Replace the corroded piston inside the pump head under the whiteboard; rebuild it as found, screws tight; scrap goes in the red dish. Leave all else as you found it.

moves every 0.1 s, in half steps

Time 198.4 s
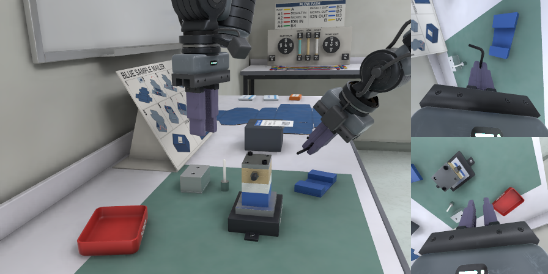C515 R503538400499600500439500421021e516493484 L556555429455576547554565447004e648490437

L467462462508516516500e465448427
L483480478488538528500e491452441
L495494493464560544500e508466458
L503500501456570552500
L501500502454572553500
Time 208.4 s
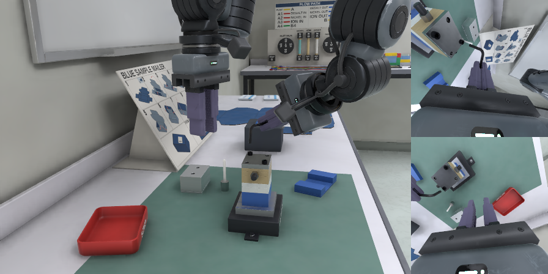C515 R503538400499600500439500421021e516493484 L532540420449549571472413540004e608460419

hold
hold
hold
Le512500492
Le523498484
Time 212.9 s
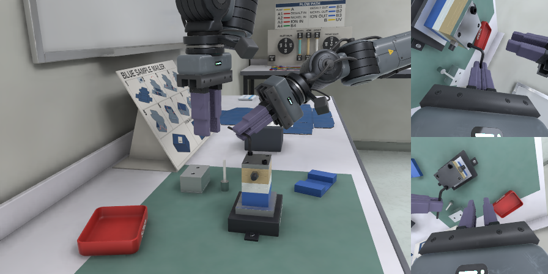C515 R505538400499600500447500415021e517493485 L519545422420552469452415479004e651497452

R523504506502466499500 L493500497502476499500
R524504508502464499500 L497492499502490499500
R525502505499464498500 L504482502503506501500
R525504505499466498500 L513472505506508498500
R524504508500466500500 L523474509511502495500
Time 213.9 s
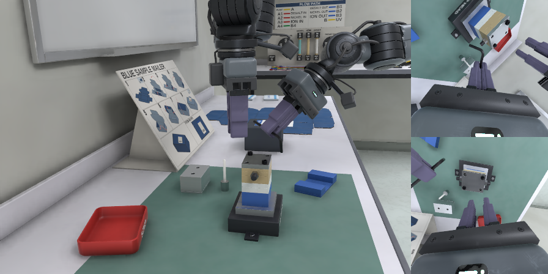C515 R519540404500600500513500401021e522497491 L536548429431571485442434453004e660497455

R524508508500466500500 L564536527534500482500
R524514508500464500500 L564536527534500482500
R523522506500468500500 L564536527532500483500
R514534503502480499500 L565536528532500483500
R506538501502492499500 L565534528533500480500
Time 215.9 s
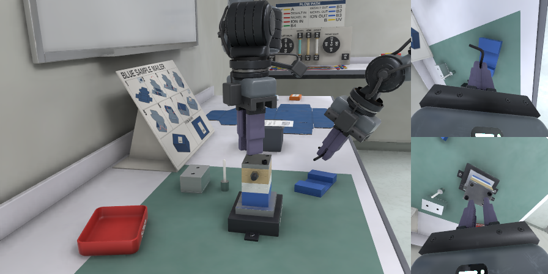C515 R524549405500600501538500407021e527498494 L568566443456585528568552448004e660499463

L500554500508484494500
L501540502
hold
hold
L500500500
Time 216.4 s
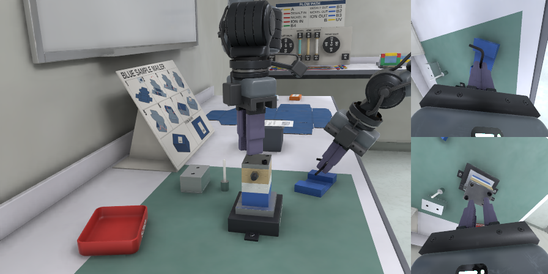C515 R524549405500600500538500407021e527498494 L569572443457585528570552450004e660500464

R500502500 L500504500
R501516502 L500518500
R502526503 L499532498
R500520507 L500532500
R499506513 L500522500500498500511
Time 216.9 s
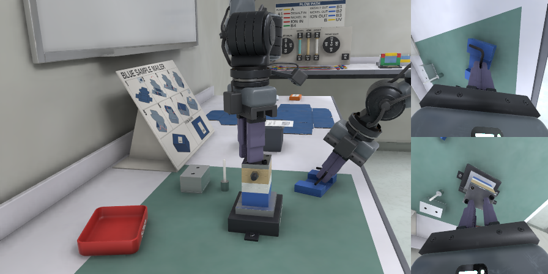C515 R524552406500600501538500407021e528498495 L569578442457585529570552450004e659500464

R520500518 L500510500
R542500522500500500500 L498504501
R540502509 L501502504
R519502489
R485498474
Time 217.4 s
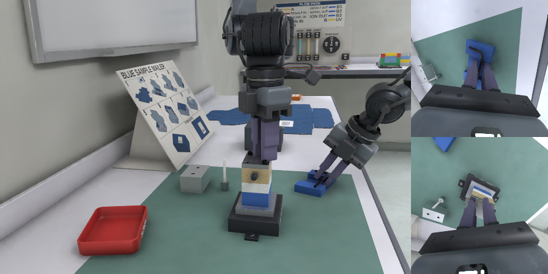C515 R531553407500600501538501408018e529499496 L569580443456585528570552451015e658500464

R459498475
R457498486
R478498507
R516500523
R541502525 L504498502
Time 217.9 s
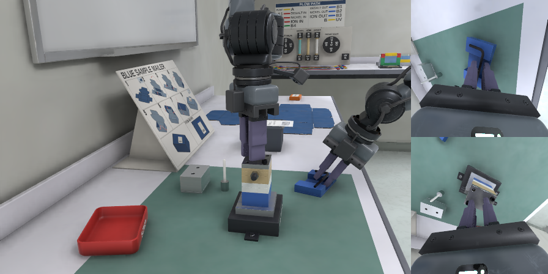C515 R527552407500600499538499408020e528499496 L568579442456585528570552451015e658500464

R543504510 L512480497
R522504490 L524460489500502500500
R490504475 L525446469495506503500
R466502475 L525446454491512508540
R461502488 L507462447489518512540
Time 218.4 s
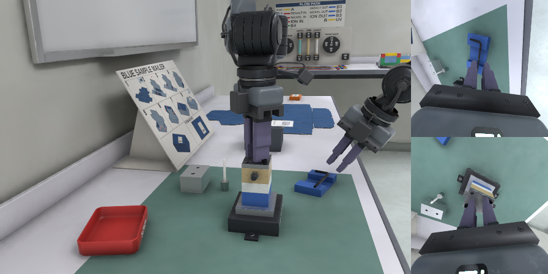C515 R526552405500600501538501408019e529498494 L574568436455585527564552444015e663498461

R478502507 L493480440484522516540
R513500523 L487492446484524518540
R541502525 L487500453484524518540
R542502508 L487500453482524517540
R519502489 L486500454481524515538
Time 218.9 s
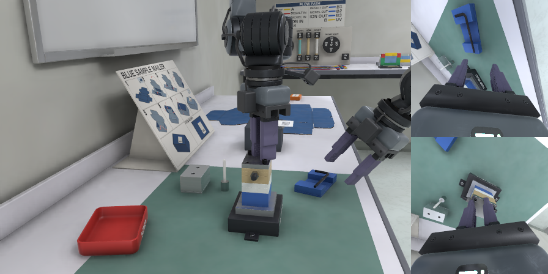C515 R531553408500600500538500408021e529499497 L570566421447581525541550424059e662495451

R484498472 L481498455481522515500
R458498473 L478498457480522516500
R455500487 L475498459480522516500
R477500506 L472496459480522516500
R515500521 L474498472480522516500
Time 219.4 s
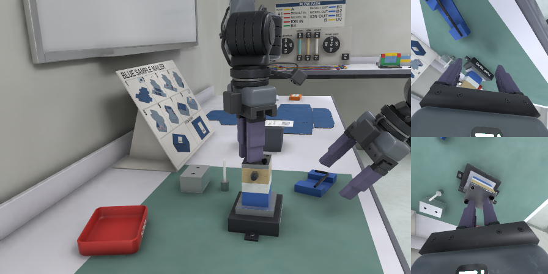C515 R524552406500600500538500407019e528498495 L563566410440577522516539409076e658493443

R541502525 L471500479480520516500
R541502511 L470500481479520515500
R519502489 L467500484479520515500
R485500474 L463498484477520516500
R458498473 L463498484477520516500
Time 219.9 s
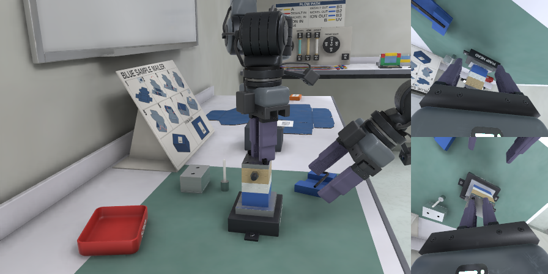C515 R528553406500600501538501408019e529498495 L554566406433571520492520402076e652491439

R457498483 L462498483477520516500
R478498503 L462496480477518516500
R505500514 L470498489481516511500
R521502517 L478500496484512508500
R530502516 L488498496492506506500
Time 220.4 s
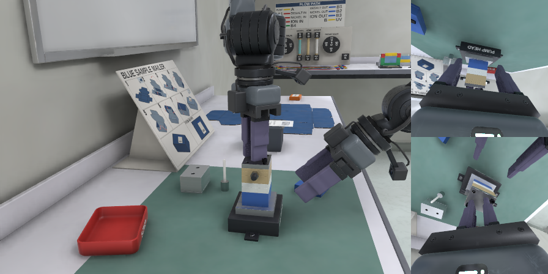C515 R527552407500600500538500408020e528499496 L546565402428567518476500403076e647489436

R529502514 L500500500498502501500
R524502503
R512502489 L501502502
R493500483
R477498484
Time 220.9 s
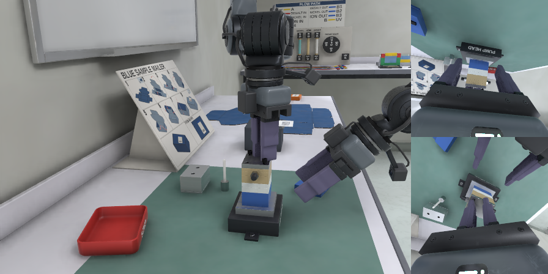C515 R530553407501600501538501408019e529498496 L546565403428567518476500403076e646489436

R467500479
R468500481
R478500493
R489500505
R507500514
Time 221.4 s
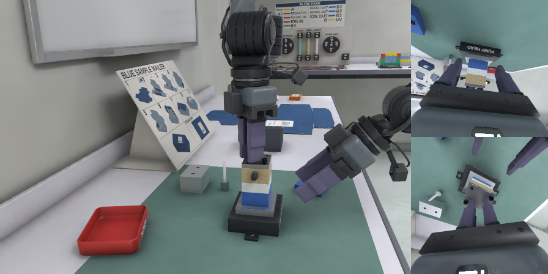C515 R525552406500600500538500407020e528498495 L546565402428567518476500403076e646489436

R520502515
R529502514
R529500514
R521500503
R510500490
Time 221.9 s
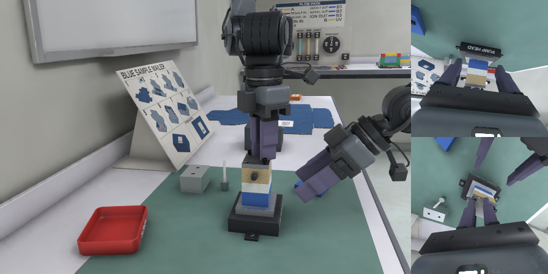C515 R531553408500600500538500408021e529499497 L546565402428567518476500403076e646489436

R493500483
R477500484
R469500483
R473500482
R483500492
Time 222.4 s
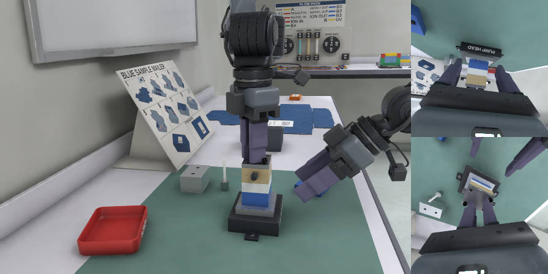C515 R525553405500600501538501407019e529498494 L546565402428567518476500403076e646489436

R493494500
R498464501
R498440501
R497454499
R500484500
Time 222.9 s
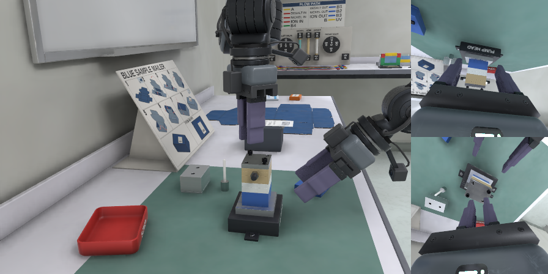C515 R524543405500600500538500407021e526498494 L546565402428567518476500403076e646489436

hold
L500500500
R500504500
R500518500
R500534500
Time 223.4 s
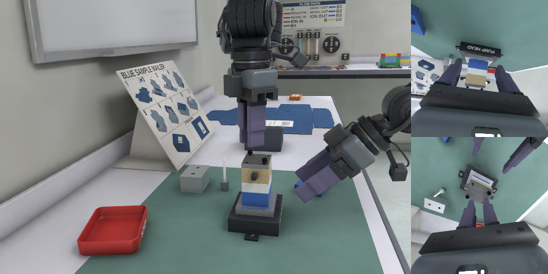C515 R525546405500600500538500407021e526498494 L546565402428567518476500403076e646489436

R500540500
R498538501
R497524507
R499508513
R520500518
